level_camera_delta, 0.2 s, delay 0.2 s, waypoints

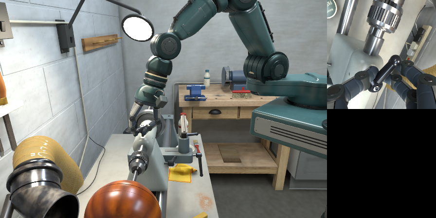R -68 260 562, -31 94 -15, -86 -35 -38, 5, tips 0 -11 119, 10 15 124, -10 3 123. Camera 643, -1 34 94, 100 3 0

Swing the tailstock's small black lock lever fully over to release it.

R501499504501500500504t500496500i500500498m500504499
